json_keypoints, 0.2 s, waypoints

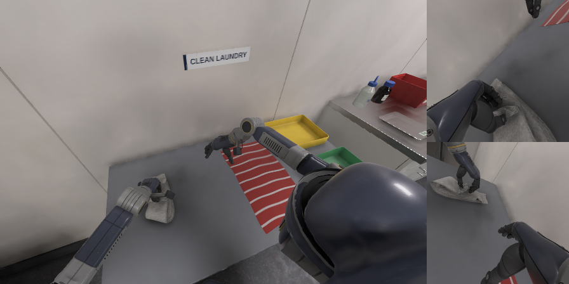R 511 -335 107, 0 0 -100, 78 63 0, 96, tips 15 -12 123, 21 106 124, 4 106 125, -12 107 122, -28 104 102. L 535 -38 32, 6 -3 -100, -90 42 -7, 24, tips 15 -27 125, 21 -66 125, 4 -66 125, -12 -66 122, -28 -69 109. Base. Head -32 44. Camera 103 -45 705, 60 -38 -70, -53 -85 0
{"right": {"points": [510.8, -334.8, 227.4, 466.0, -371.6, 107.3, 556.0, -298.5, 107.4], "thumb": [15.4, -12.4, 123.0], "index": [21.2, 106.0, 124.1], "middle": [4.1, 106.2, 125.4], "ring": [-12.5, 107.3, 121.9], "little": [-28.5, 104.0, 102.4]}, "left": {"points": [527.8, -34.2, 151.3, 515.3, -28.8, 30.1, 555.1, -47.3, 33.1], "thumb": [15.1, -27.1, 124.6], "index": [20.8, -66.2, 125.4], "middle": [4.2, -66.1, 125.4], "ring": [-12.2, -66.3, 121.8], "little": [-27.7, -68.7, 109.4]}, "base": [0.0, 0.0, 0.000], "head": [-0.563, 0.774]}

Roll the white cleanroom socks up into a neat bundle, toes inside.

{"right": {"points": [510.9, -334.7, 227.3, 466.2, -371.4, 107.3, 556.1, -298.4, 107.3], "thumb": [14.7, -11.6, 123.1], "index": [21.1, 105.7, 124.3], "middle": [4.1, 105.7, 125.3], "ring": [-12.4, 107.2, 122.0], "little": [-27.8, 104.2, 103.0]}, "left": {"points": [547.7, -43.2, 153.9, 535.5, -37.8, 32.0, 581.5, -59.1, 37.1], "thumb": [15.1, -21.9, 124.7], "index": [20.8, -71.5, 125.4], "middle": [4.1, -71.5, 125.5], "ring": [-12.2, -72.6, 121.8], "little": [-27.7, -74.0, 109.4]}, "base": [0.0, 0.2, 0.000]}
